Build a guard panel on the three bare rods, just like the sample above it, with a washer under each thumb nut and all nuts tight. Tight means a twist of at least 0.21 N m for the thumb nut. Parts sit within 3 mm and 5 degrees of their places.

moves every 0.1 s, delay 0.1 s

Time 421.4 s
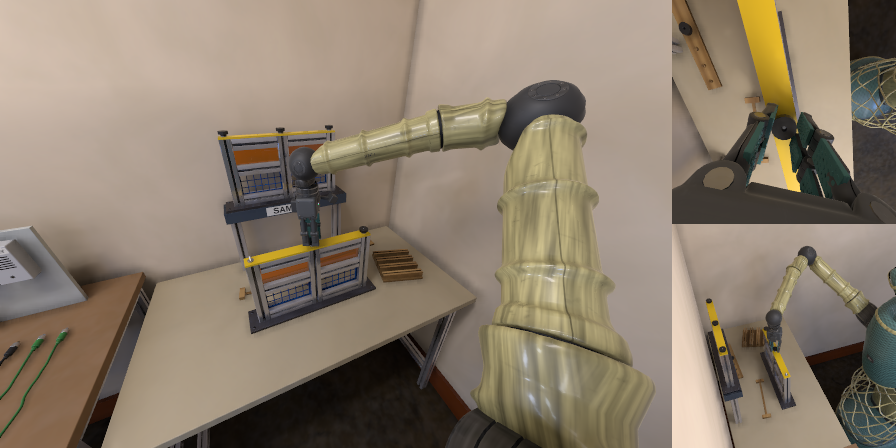C530 R478597398502600500490500401028e585509356 E469530

R500503500500546499500
R500503499500552499500e486478488
R500503499500554500500
R500503499500554500500
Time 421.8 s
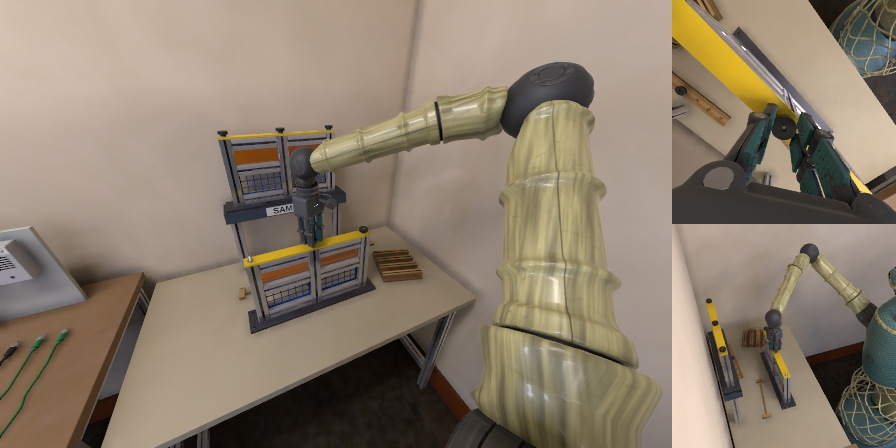C530 R477597398501600498432500427028e581502352 E469530

R500503499499554499500e481475484
R499503499499553499500
R499503499500553499500
R499503499500554500500
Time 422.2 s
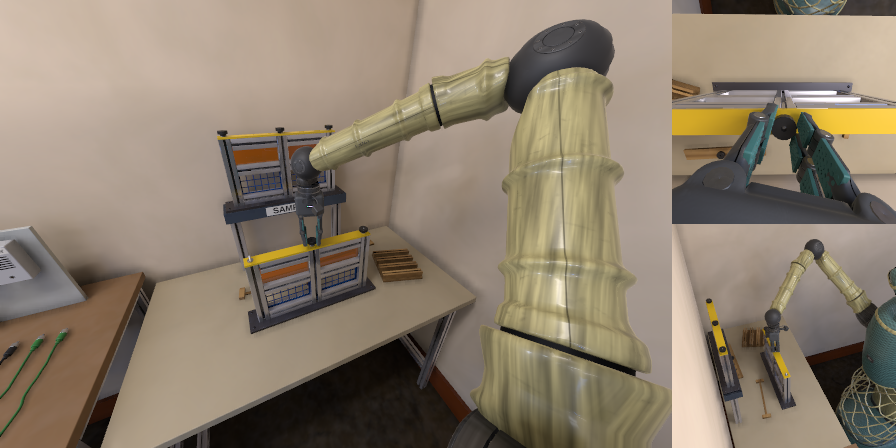C530 R477597398500600497400500499028e574491346 E469530

R499502499500554500500
R499502499500554499500e467472476
R499502499500553499500
R498502499500553499500
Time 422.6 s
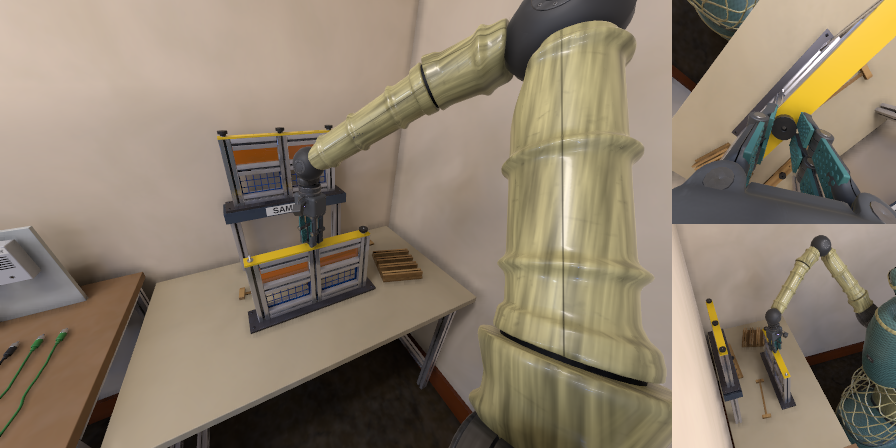C530 R477597398497600498430500571028e563480337 E469530

R498502499500552499500
R498502499500540500500e478488487
R498502499500526500500e498499500
R499502500500513500500
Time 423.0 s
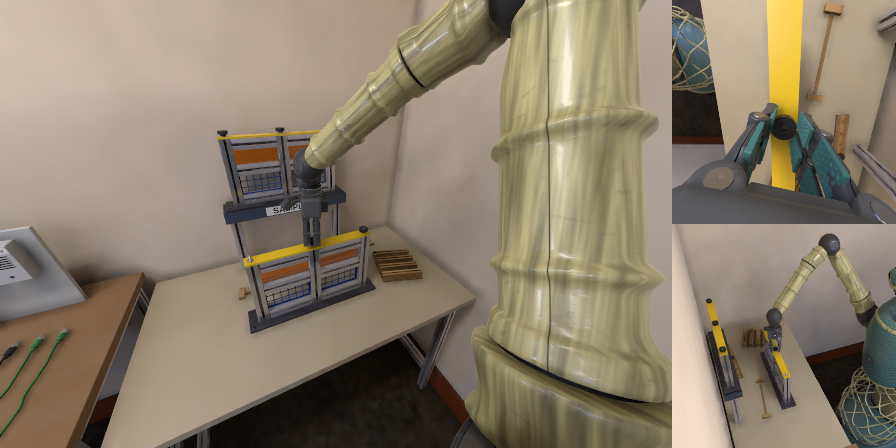C530 R478598398497600500494499600028e551472328 E469530

hold
R498502499500501500500
R499502499
R499502500500501500514e503503503
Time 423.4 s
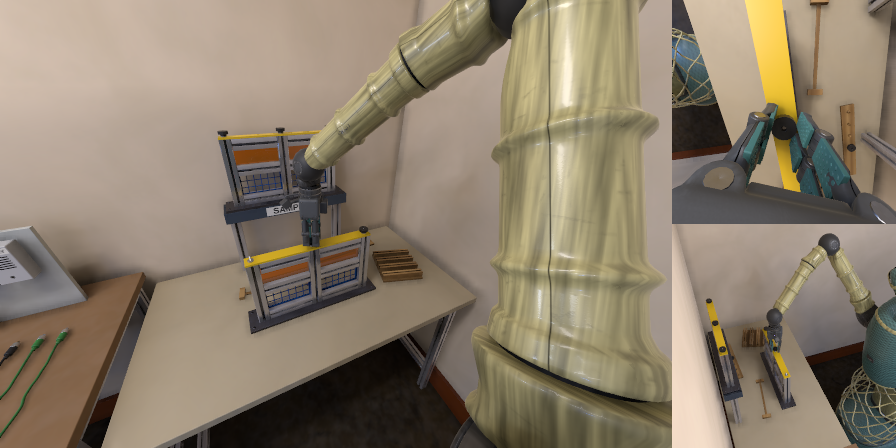C530 R478598398498600501505499600028e551472329 E469530

R499502499500500500511e507505505
Re508505506
R500500500
R500500500500499500500
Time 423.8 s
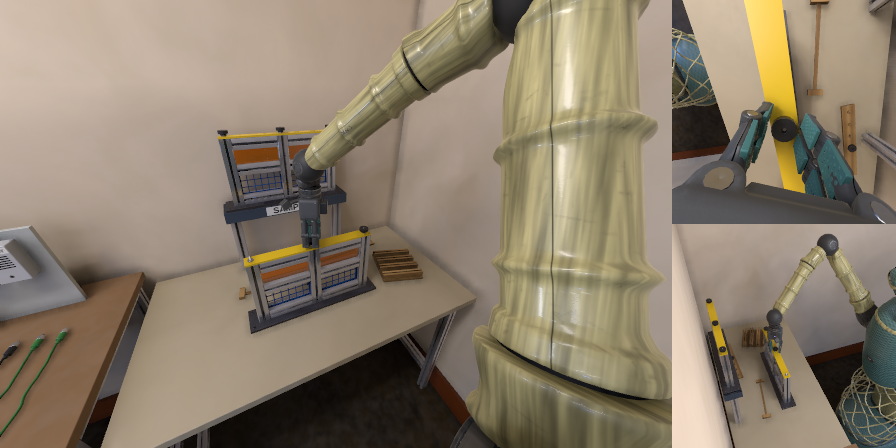C530 R478598398498600501505499600040e553473330 E469530

R499500500500492500500e514508509
R499500500499484500500e529519519
R501500500499475500500e535525524
R501500500500468500500
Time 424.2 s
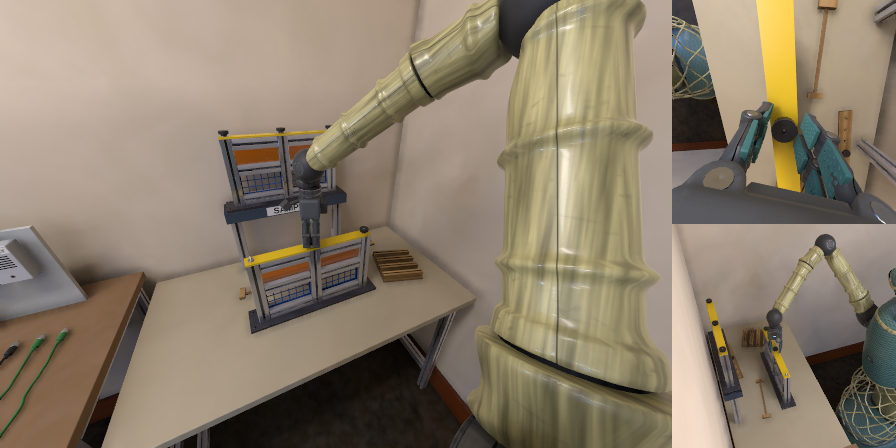C530 R478598398498600500493500600040e560478334 E469530

R499499499500463500500
R499500499500457500500
R500500500500451501500
R501501500500448500500
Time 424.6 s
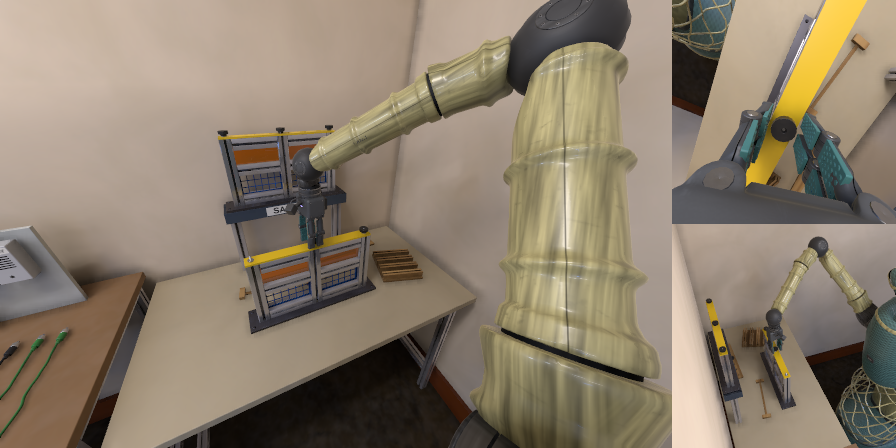C530 R478598398498600499441500580040e572488343 E469530

R500500500500448500500
R498500499500448500500
R499500499500449500500
R500501500500449500500
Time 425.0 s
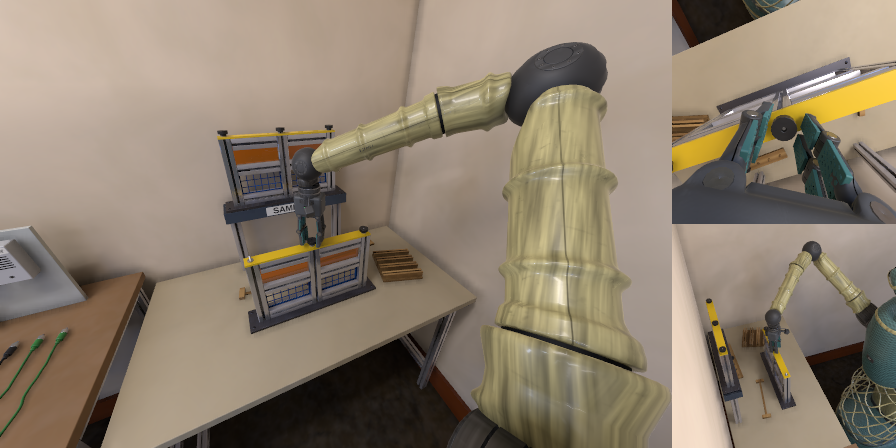C530 R478598398499600498403500524040e580499350 E469530

R500501500500449500500
R500500499500448500500
R500499499500447500500
R500500499499448500500
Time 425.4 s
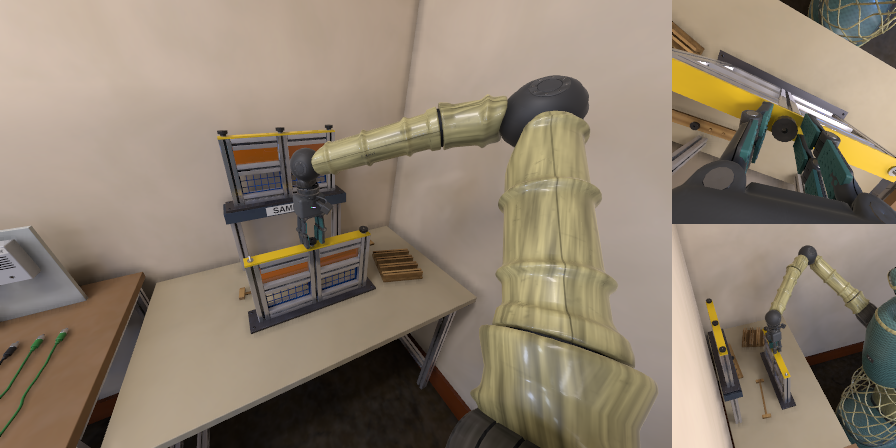C530 R478598398501600498420500440040e585508356 E469530

R499500500500448500500
R499500500500449500500
R500500499500448500500
R500500500500448500500
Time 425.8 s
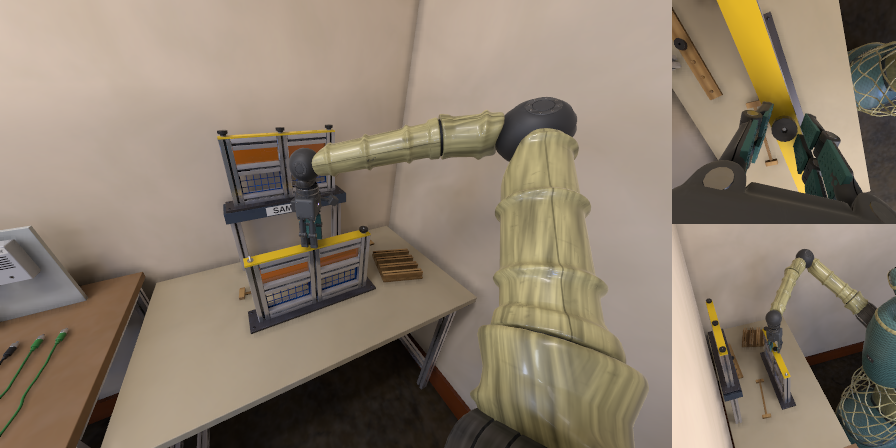C530 R478598398502600499486500401040e588516359 E469530

R499500500500448500500
R499500500500448499500
R499500499500448500500
R500500499500448500500
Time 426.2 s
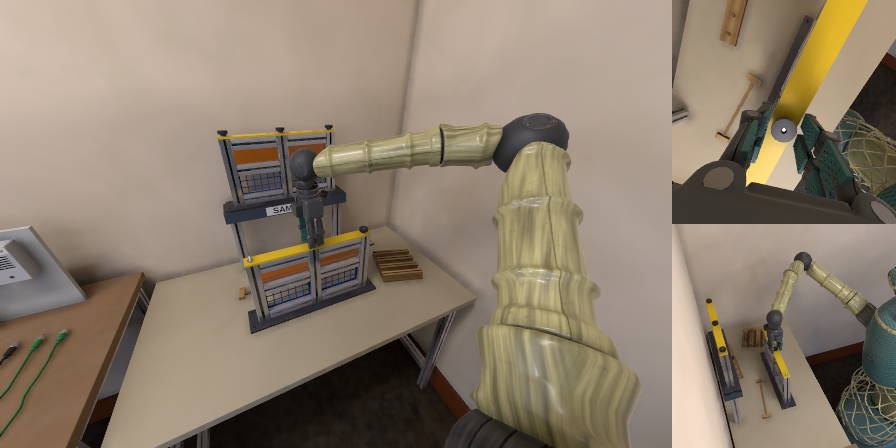C530 R478598398502600501553500415040e590522362 E469530

R501500500500448500500
R500500500500448500500
R499500500500448500500
R499500499500448500500
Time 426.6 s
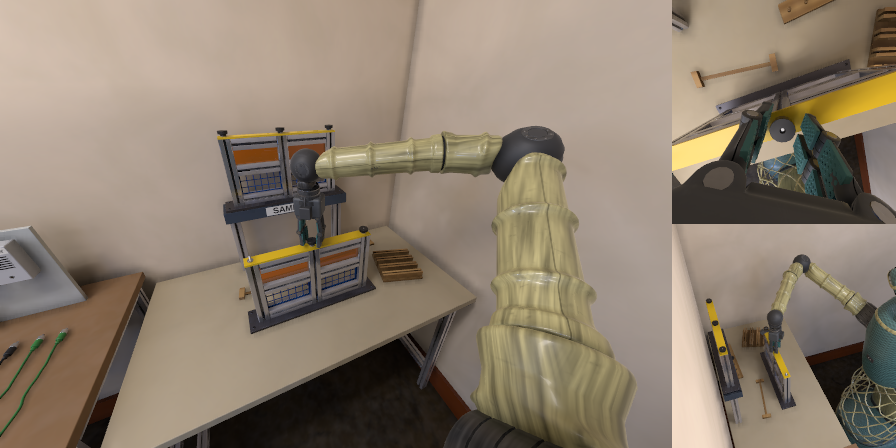C530 R478598398500600503599500488040e593528364 E469530

R499499499500449500500
R499500500500449500500
R500500500500452500500
R500500499500463500500
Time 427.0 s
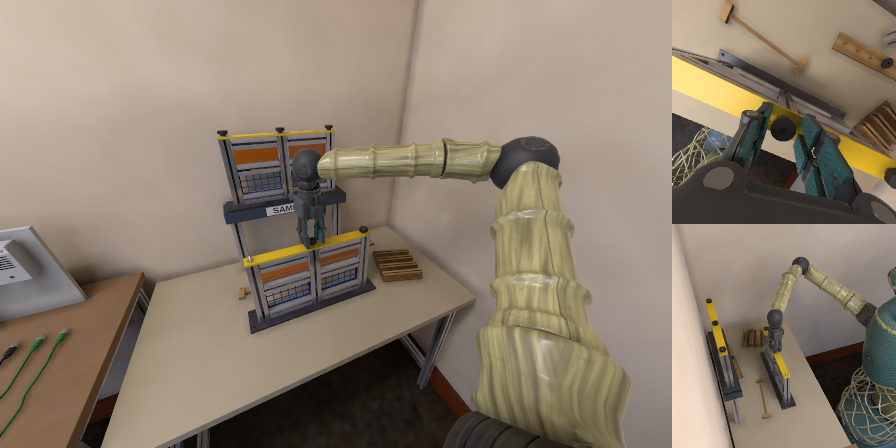C530 R477598398498600502585500553040e595533365 E469530

R500500499500476500500
R499499499500488500500
hold
hold
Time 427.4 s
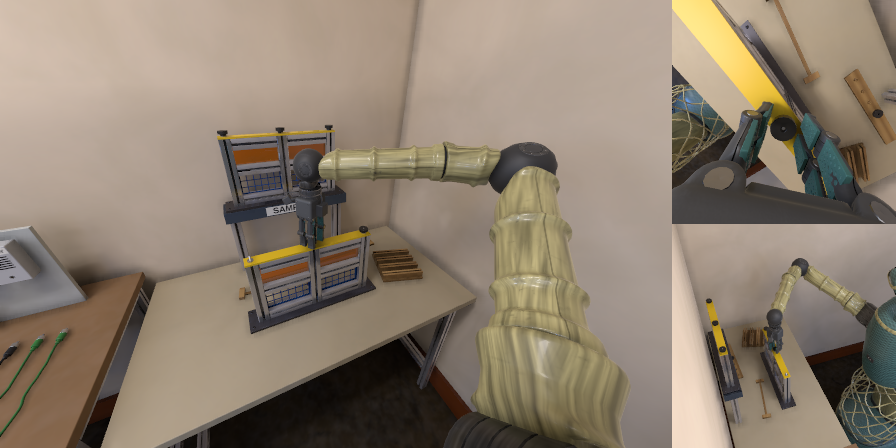C530 R478598398497600501549500587040e595535366 E469530

R500500500500500500480
hold
hold
hold
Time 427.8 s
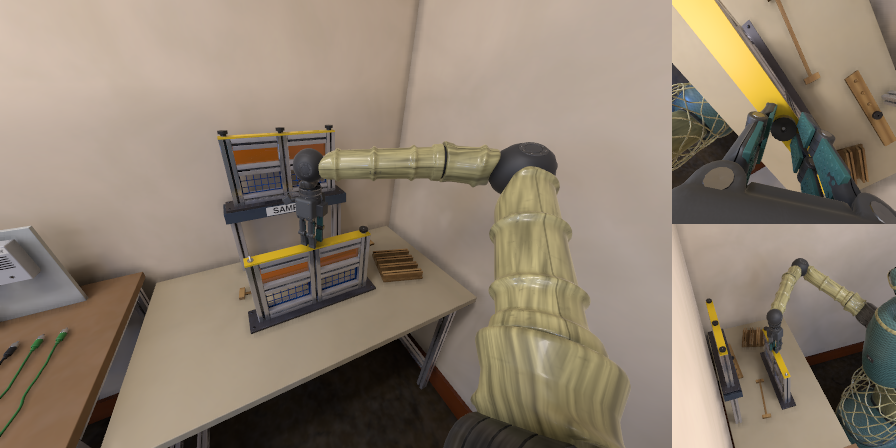C530 R478598398497600501548500588029e595535366 E469530

R500500500501502499500
R500500500501509499500
R500500500500518500500
R500500500500532500500
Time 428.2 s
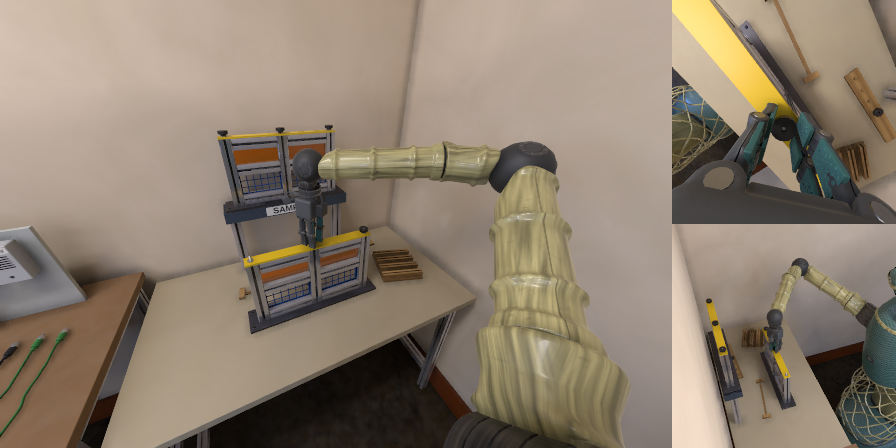C530 R478598398498600501553500585029e595535366 E469530

R500500500500544500500e497495499
R500500501500549500500
R500500501500552500500
R500500501501553500500
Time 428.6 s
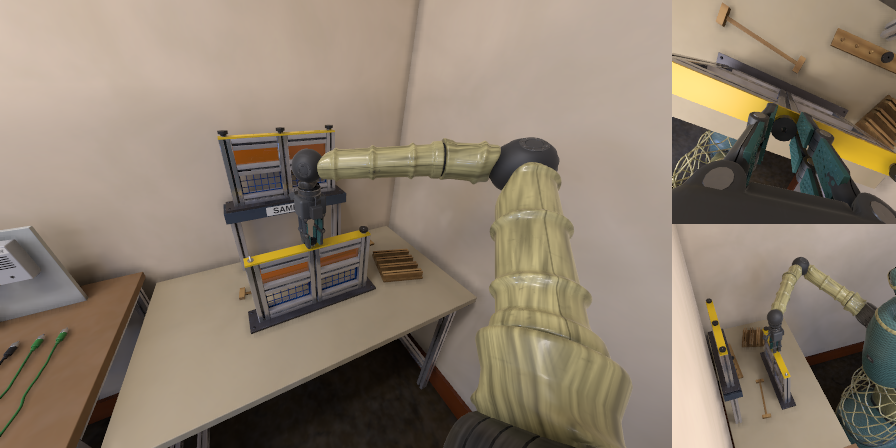C530 R478598398499600502587500549029e594532365 E469530

R500500501500552500500
R500500501500552500500
R501500501500552499500
R501500500500553499500
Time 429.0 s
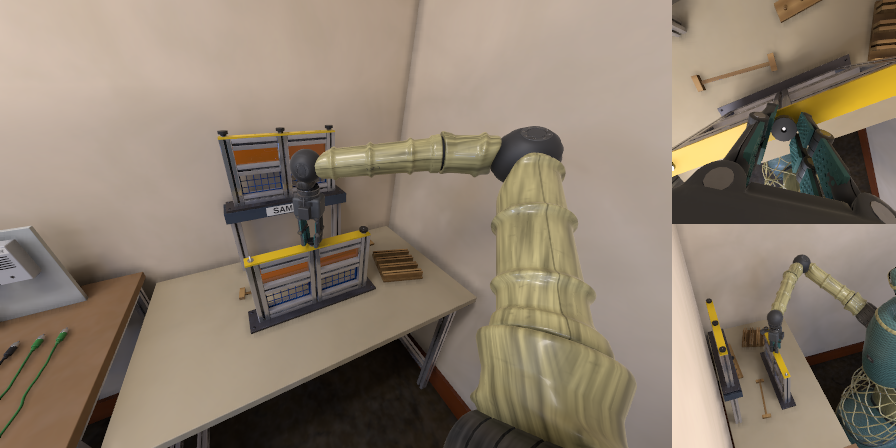C530 R477598398501600502593500464028e592527364 E469530

R501500500501552499500
R501500500500552499500
R501500500500552499500
R501500500500552499500
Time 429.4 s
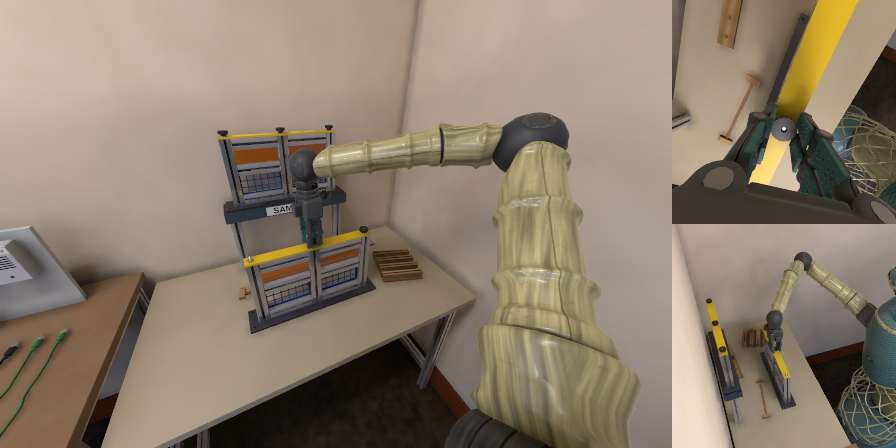C530 R477598398502600501548500412028e590521361 E469530

R501500500500551499500
R501500500500551499500
R501500500500552499500
R501500499500553499500
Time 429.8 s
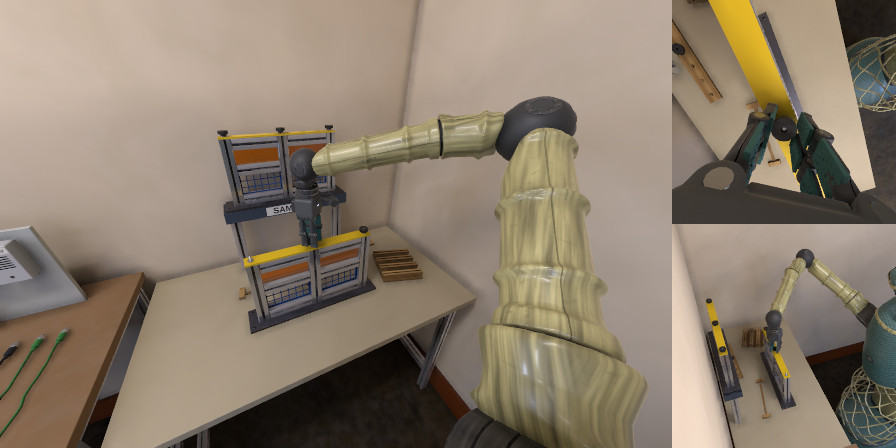C530 R477598398502600499463500407028e587514359 E469530

R501500499500552500500
R500500499500551500500
R500500499500552499500
R500500499499553499500
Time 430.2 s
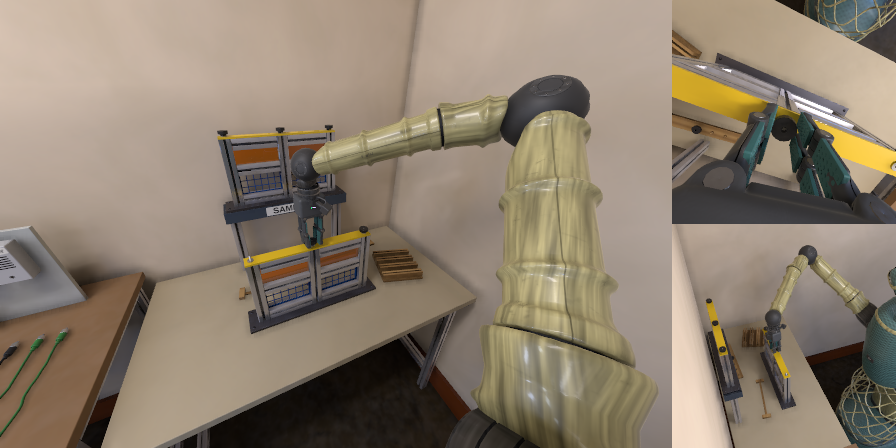C530 R478598398500600498412499453028e584506354 E469530

R499500499499552500500
R499500499500551500500
R499499499500552500500
R499499499500552500500
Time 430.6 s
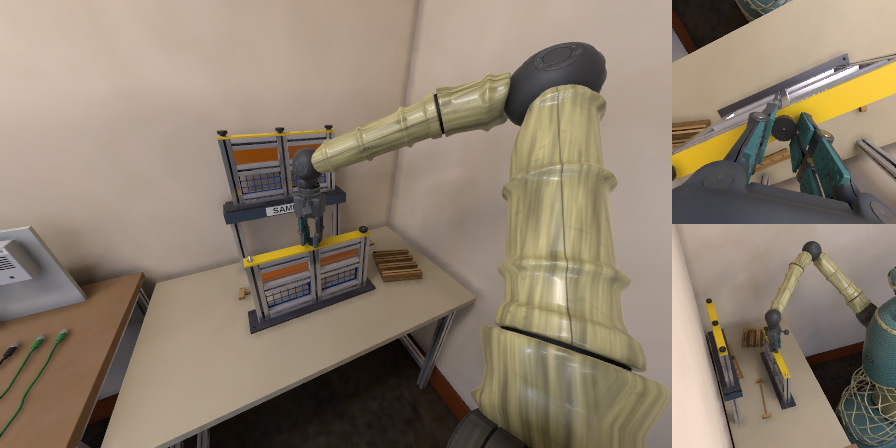C530 R477598398498600498408500539028e578496349 E469530

R499499499500552499500
R499499499500552499500
R498499499500550500500
R499499499500539500500
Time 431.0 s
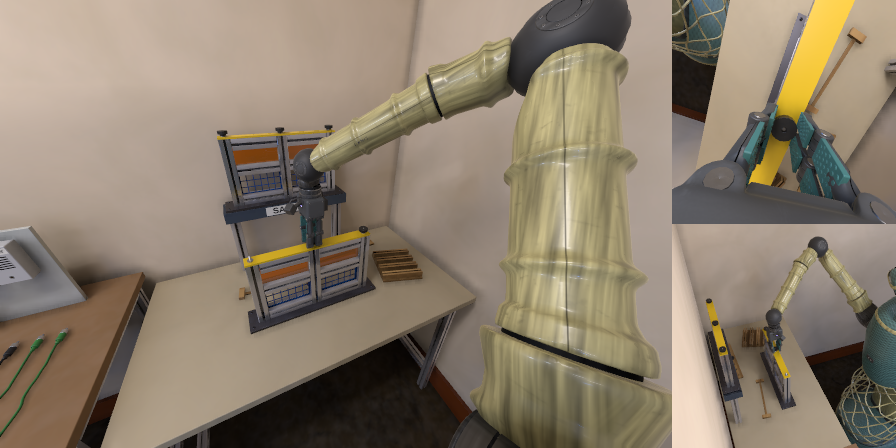C530 R478598398497600499463500593028e569485340 E469530

R499499499500526500500
R499499500500513500500
hold
hold
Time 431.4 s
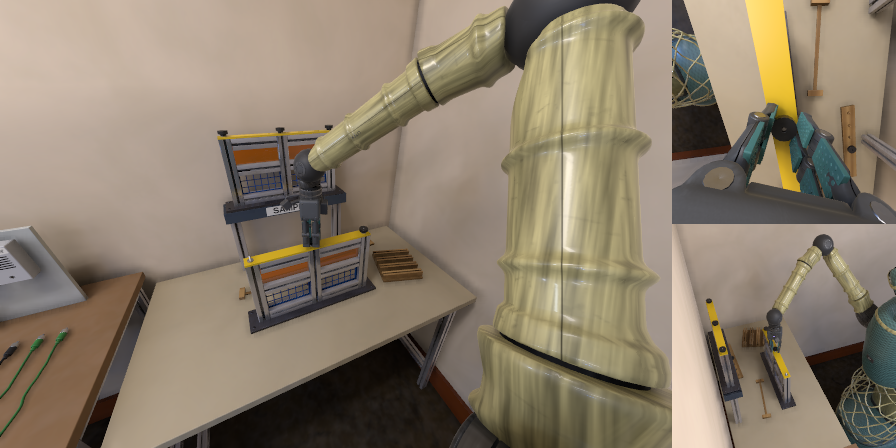C530 R478598398497600500504500600028e562479335 E469530

R499499500500500500514
R499499500500500500511
hold
hold
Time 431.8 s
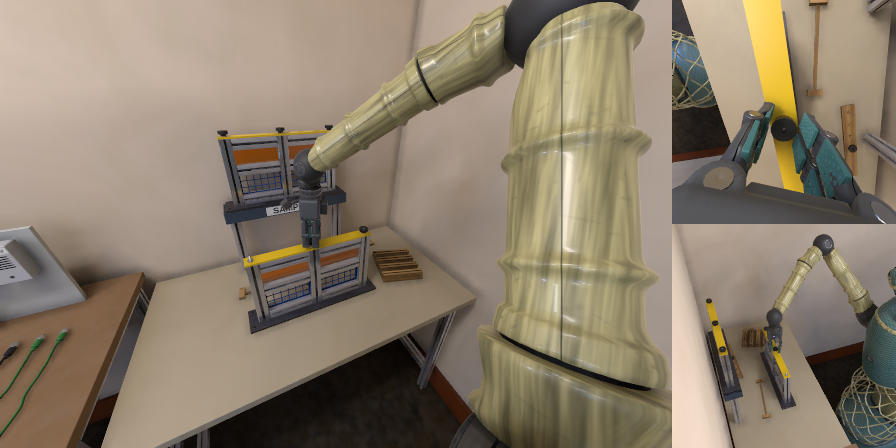C530 R478598398497600501506500600040e562479335 E469530

R500500499500499500500
R500500499500492500500
R500500500500483500500
R500500500500469500500
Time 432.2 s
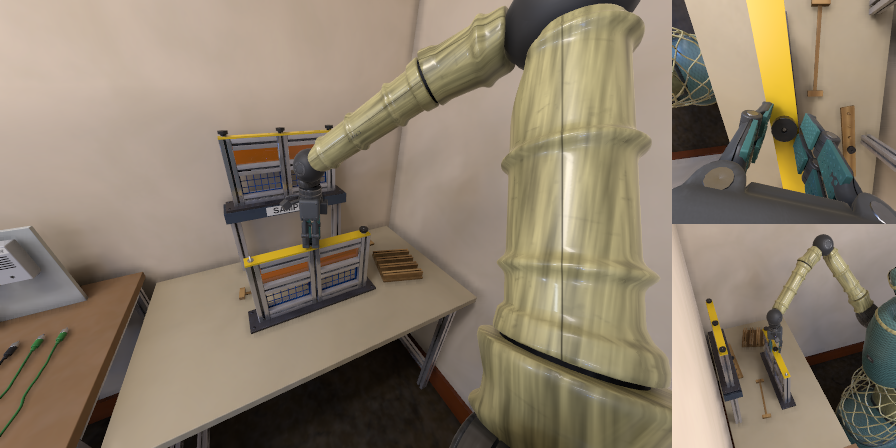C530 R478598398497600500501500600040e563479336 E469530

R500500500500456499500
R500500500500449500500
R499500500500448500500
R500501499500448500500
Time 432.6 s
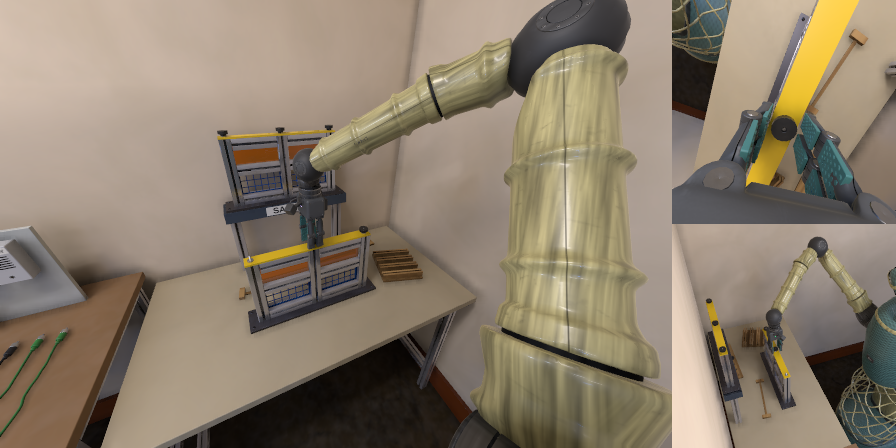C530 R478598398498600499444500583040e573488343 E469530

R499500499500448500500
R500500500500449500500
R500500500500449500500
R500500499500448500500
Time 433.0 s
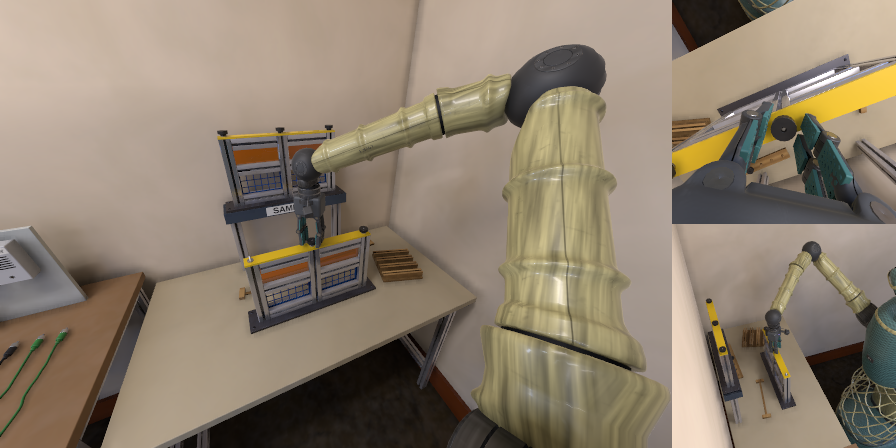C530 R478598398499600498402500518040e581500351 E469530

R499500499500448500500
R499500500500448500500
R500500500500448500500
R500501499500448500500
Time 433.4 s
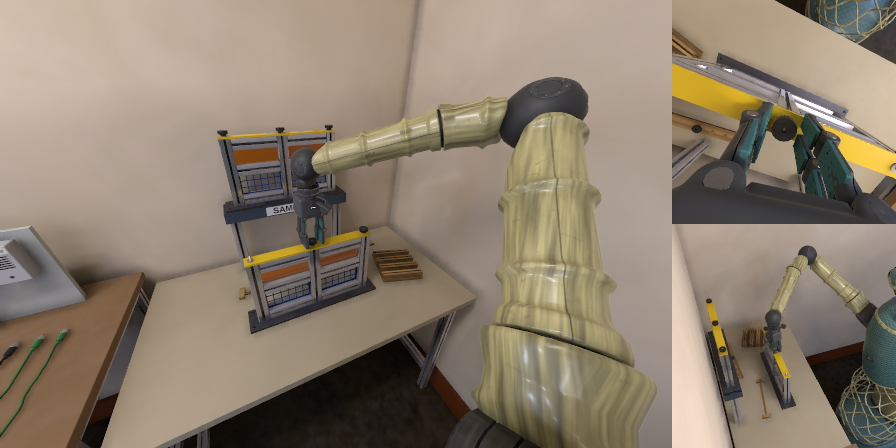C530 R478598398501600498418500443040e585509356 E469530

R500500499500449500500
R500500500500448499500
R499500500500448499500
R499500500500448500500
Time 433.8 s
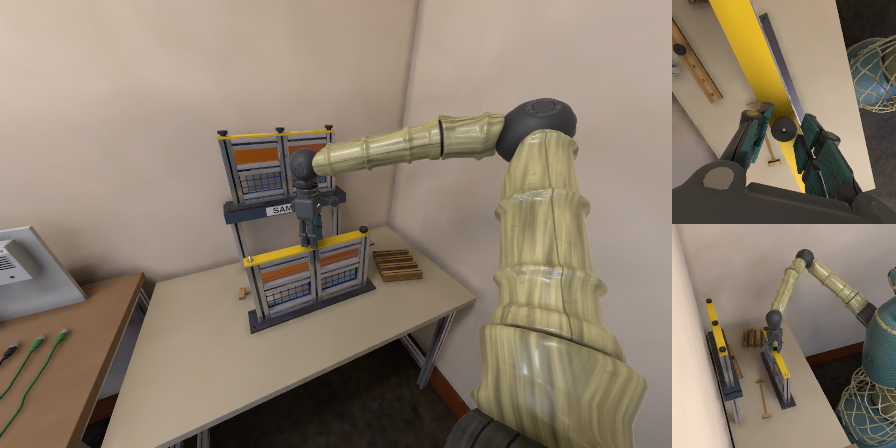C530 R478598398503600500482500402040e588516360 E469530

R500500499499448500500
R500500499500448500500
R499500500500448500500
R499500500500448500500
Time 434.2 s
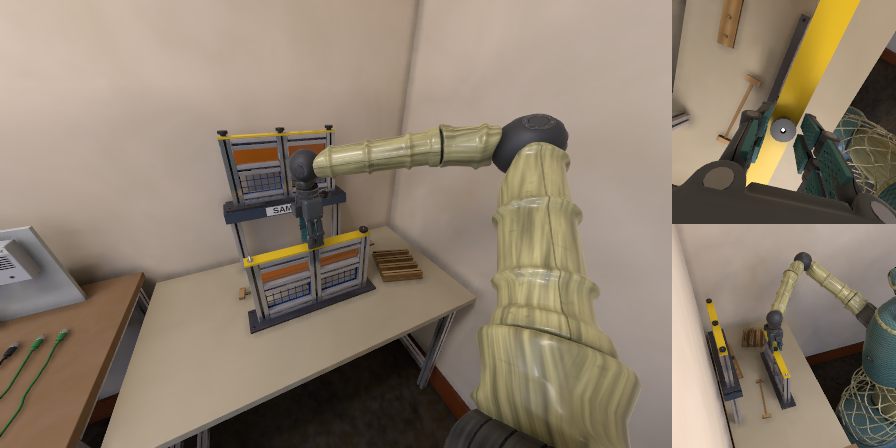C530 R478598398502600501558500418040e590523362 E469530

R500500500500448500500
R500500500500449500500
R500500499500448500500
R499500499500448500500
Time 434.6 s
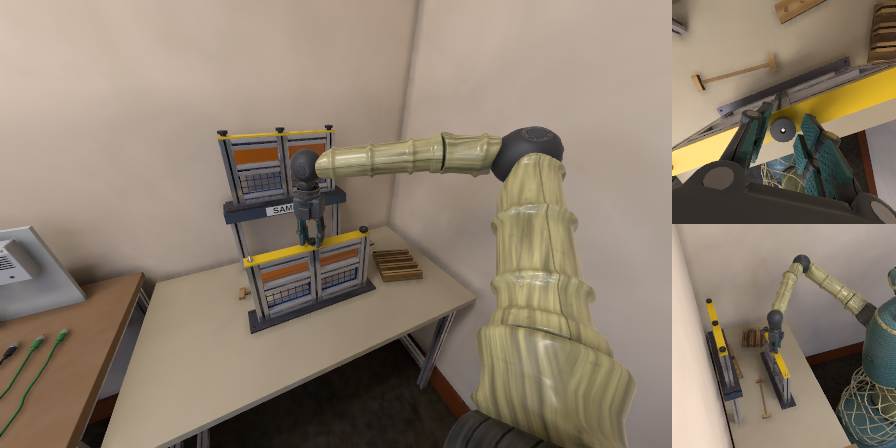C530 R478598398500600503599500483040e593528364 E469530

R500499500500448500500
R499500500500448500500
R499500500500451500500
R500500499500461500500
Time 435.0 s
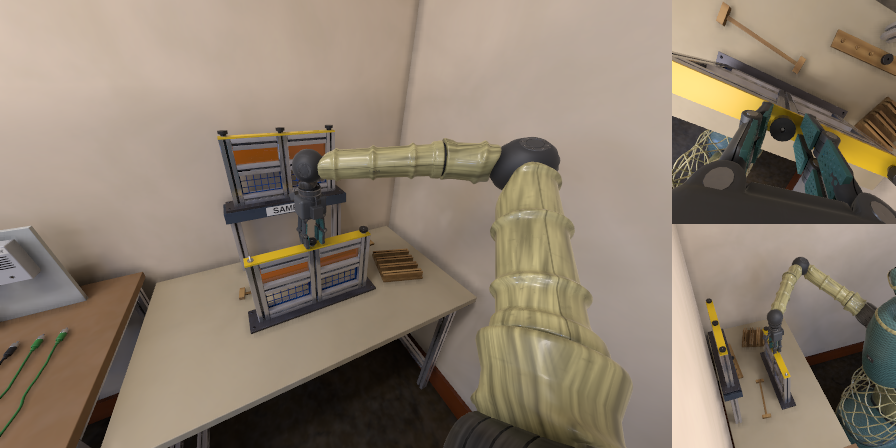C530 R478598398498600502581500559040e595533365 E469530

R500499499500474500500
R500499499500486500500
R499500499500495500500
hold
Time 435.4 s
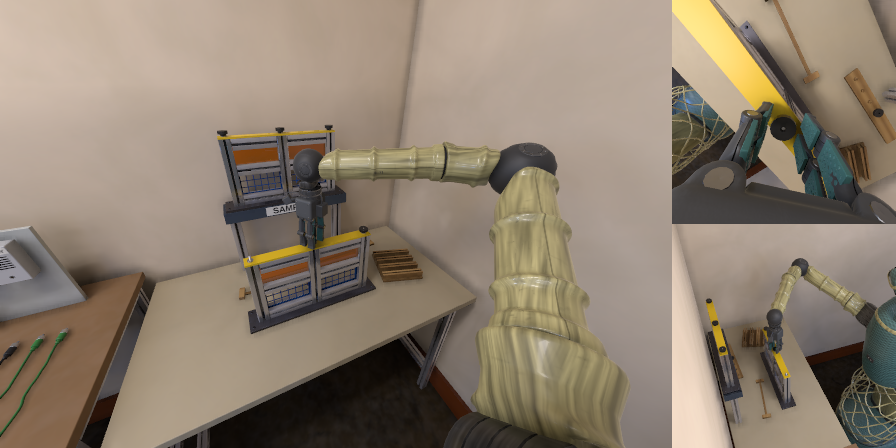C530 R478598398497600501549500587040e596536366 E469530

R499500500500500499480
R500500500
hold
hold
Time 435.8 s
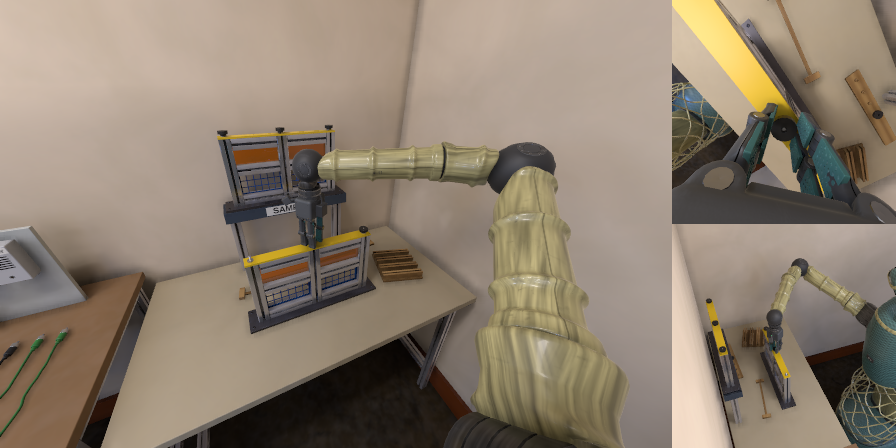C530 R477598398498600501548500588029e595535366 E469530

hold
R500500500501507500500e500503501
R500500500501516500500
R500500500501529500500
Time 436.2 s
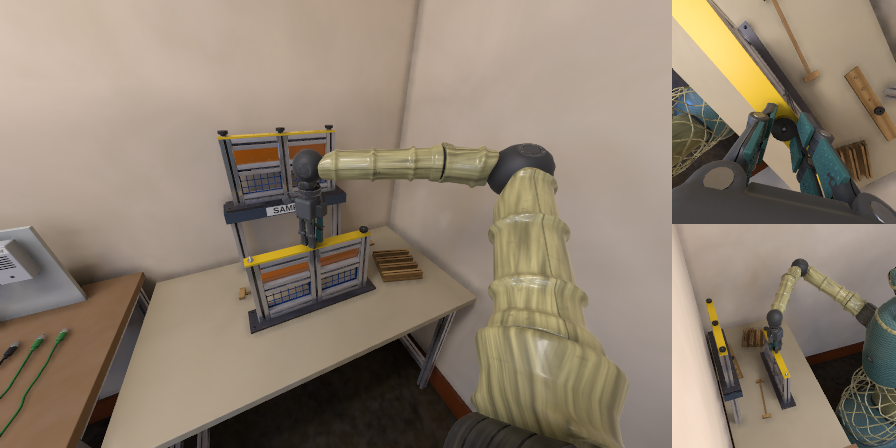C530 R478598398498600501555500584029e595536366 E469530

R500500500501542500500
R500500500501549500500
R500500500501552500500
R500500500500552500500
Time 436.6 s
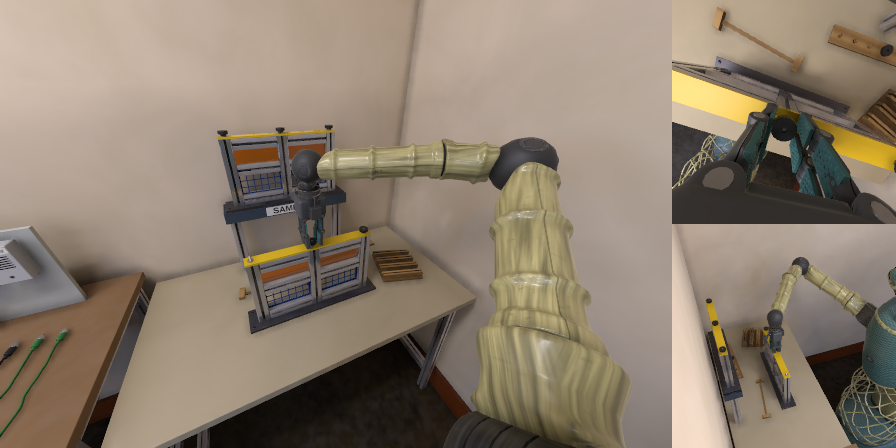C530 R477598398499600502594500534029e594533365 E469530

R500500501500551500500
R500500500500552500500
R500500500500552500500
R501500500500553500500
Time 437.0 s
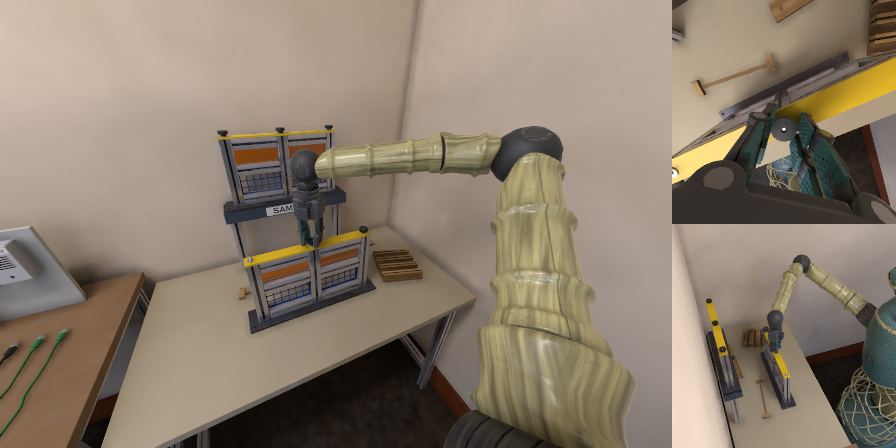C530 R477598398501600502595500468029e592527364 E469530

R501500500500552499500
R501500500500552499500
R501500500500552499500
R501500500500552499500
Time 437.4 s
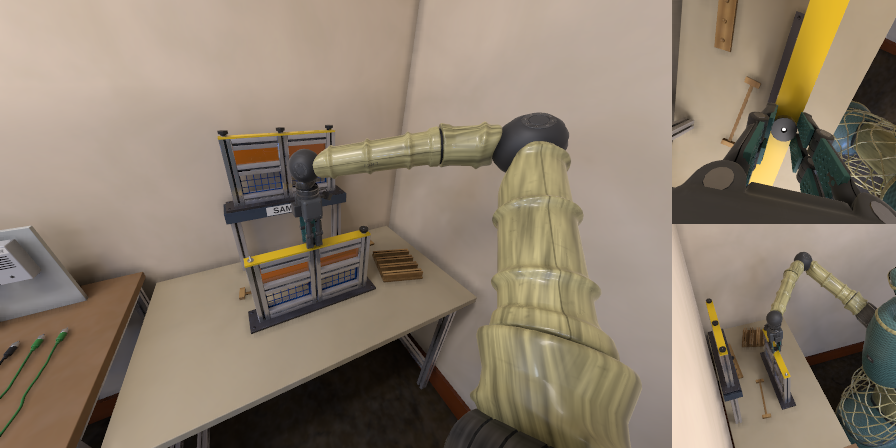C530 R478598398502600501543500410029e590521362 E469530

R501500500500551499500
R501500500500552499500
R501500500500552499500
R501500500500552500500
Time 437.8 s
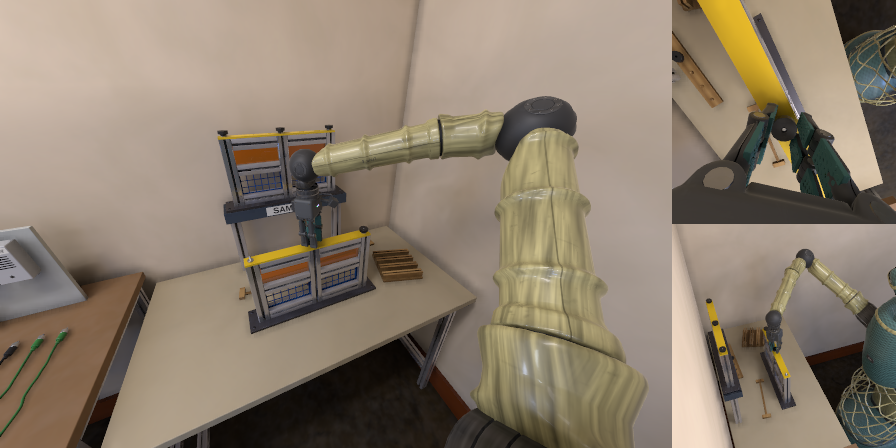C530 R478598398502600499466500406029e587515359 E469530

R500499499500552500500e494485492
R500499499500552499500
R500499499499552499500
R500499499500552500500
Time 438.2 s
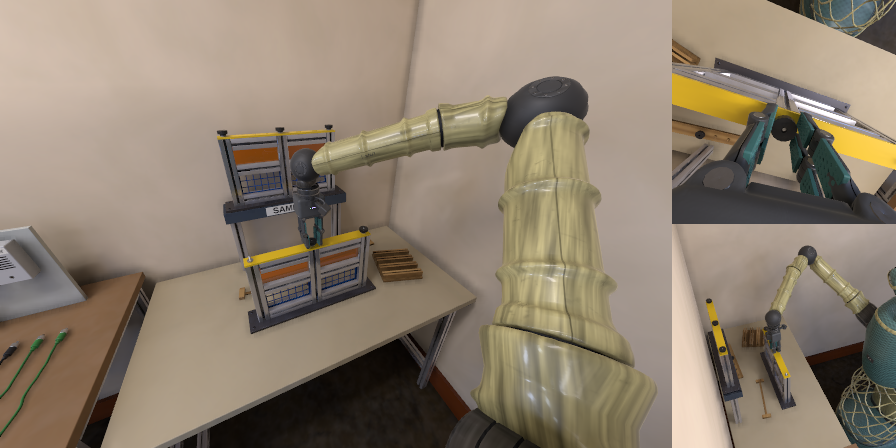C530 R477599398500600498405500468029e584508355 E469530

R499499499500551500500
R499499499500551500500
R499499499500552500500
R499499499500552500500
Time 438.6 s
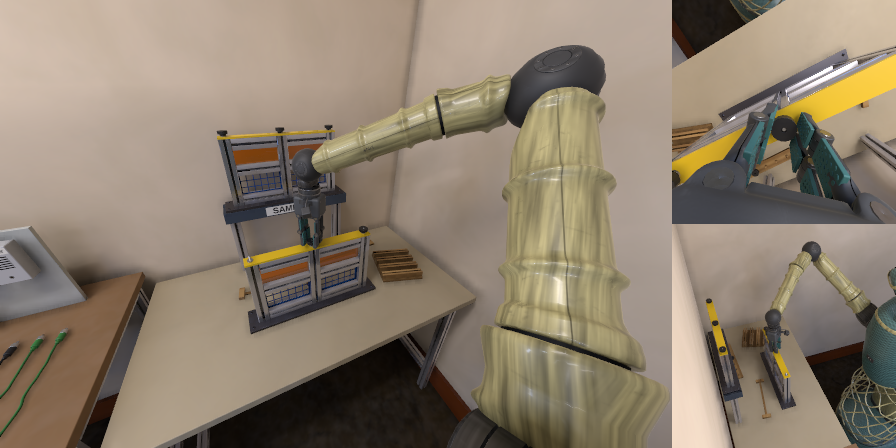C530 R477599398498600498410499544029e580499350 E469530

R499499499500552500500
R499499499500552500500
R499499499500552499500
R499499499500542499500
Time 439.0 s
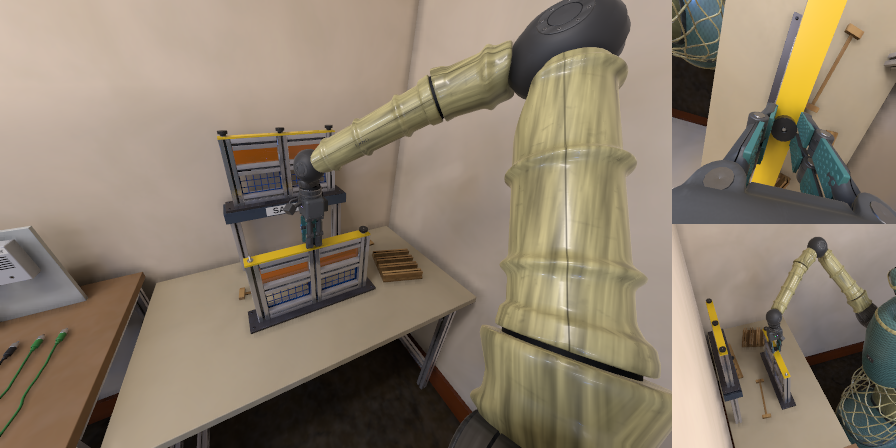C530 R477599398497600499459499591029e572487342 E469530

R498499499500529500500
R499499500500515500500
R499499500500505500500
hold
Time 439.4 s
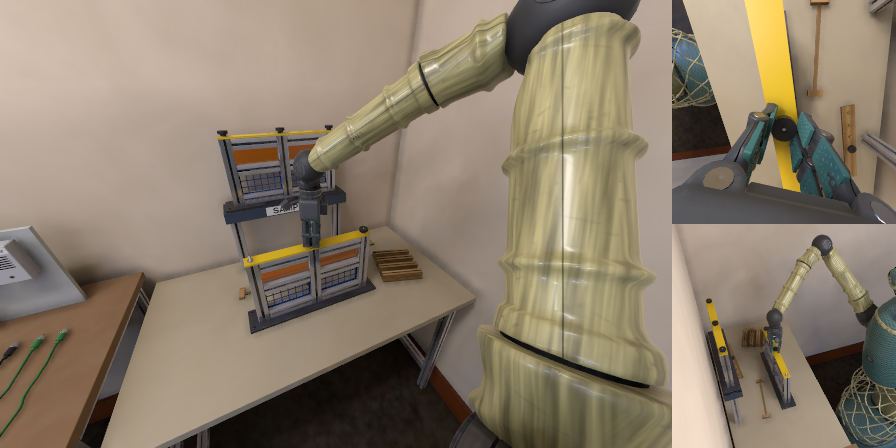C530 R478599398497600501505500600029e564480337 E469530

hold
R499499500500500500515
R499499500500500500511
hold
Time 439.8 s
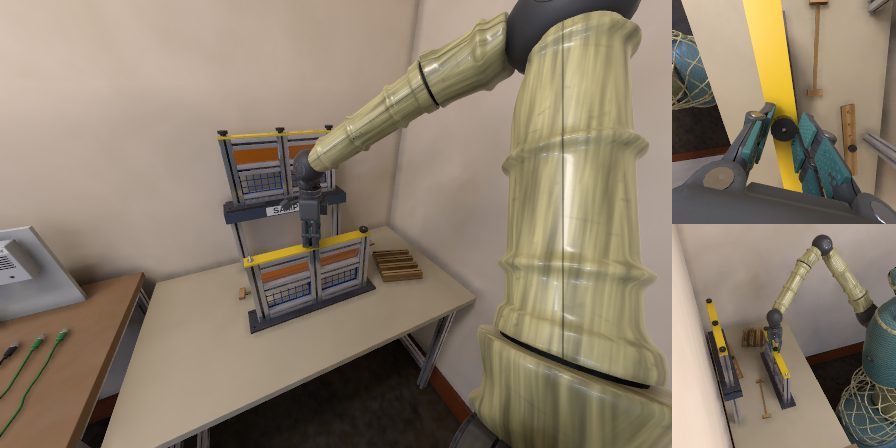C530 R478599398497600501506499600041e563480336 E469530

hold
R500500499500497500500
R500500499500490500500
R500500500500480500500
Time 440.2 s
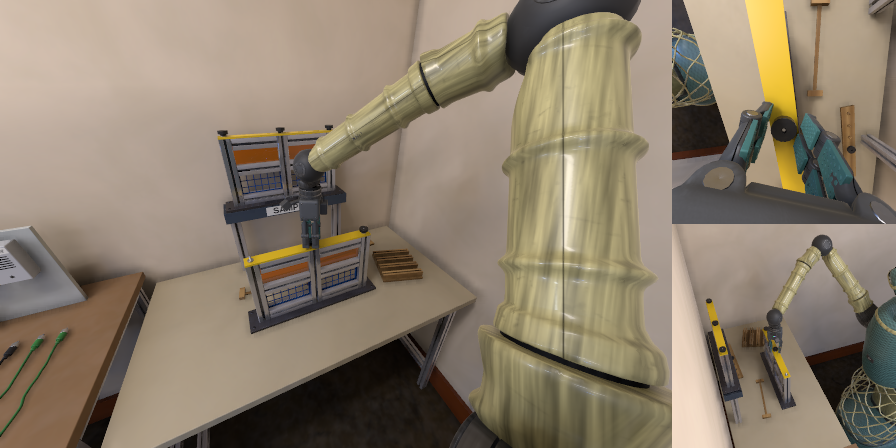C530 R478598398497600501502499600040e564480337 E469530

R500500500500465500500
R500500500500453500500
R501500500500448499500
R500500500500448499500
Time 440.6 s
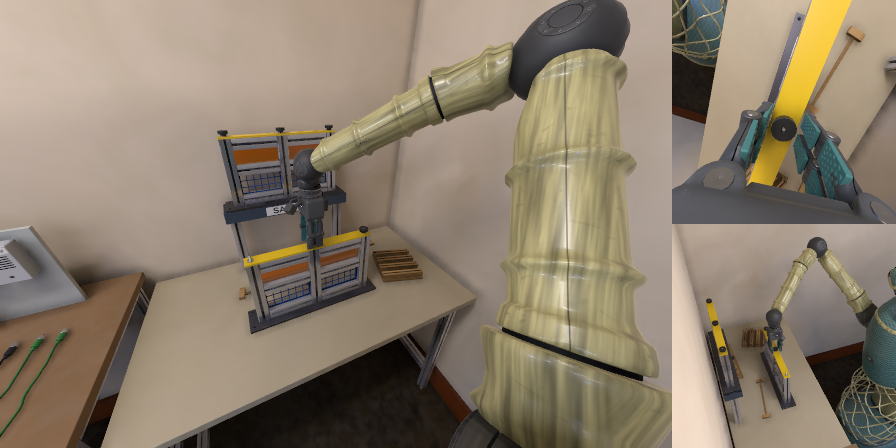C530 R478598398497600499447499585040e572488342 E469530

R499500499500448500500
R499501499499448500500
R500501500499448500500
R500500500500449500500
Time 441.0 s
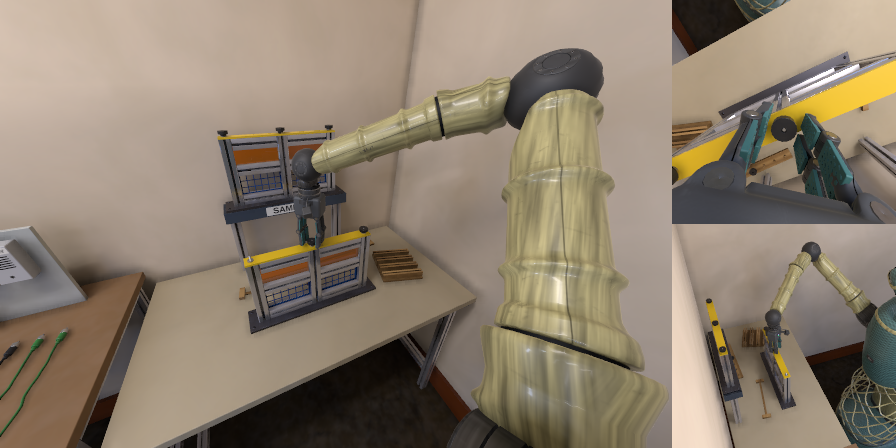C530 R478598398499600498405500531040e580499351 E469530

R500500499500449500500
R500500499500448500500
R499500500500448500500
R499500500500448500500
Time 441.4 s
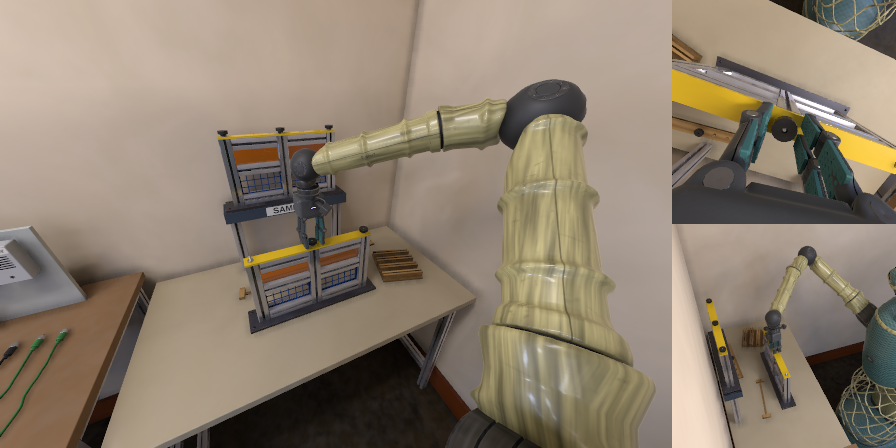C530 R478599398502600498415500447040e585509356 E469530

R500500499500448500500
R500500499500448500500
R500500500499448500500
R499500500500448500500
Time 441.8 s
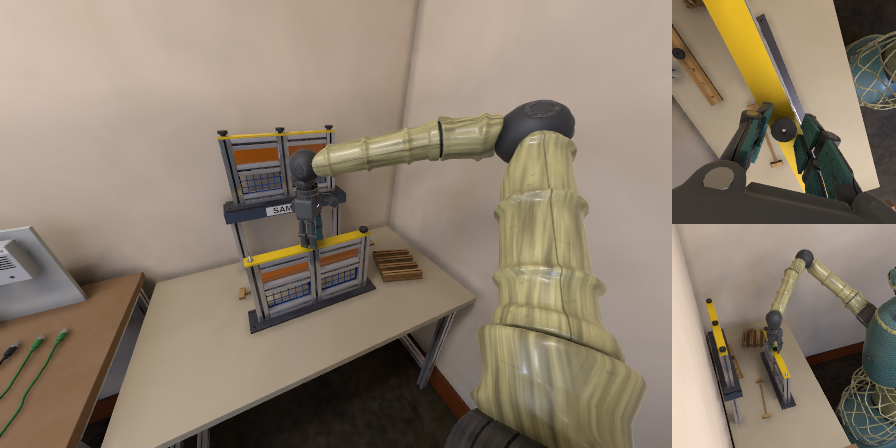C530 R478599398503600500479500402040e588516360 E469530

R499500499500448500500
R500499499500449500500
R500500500500448500500
R500500500500448500500
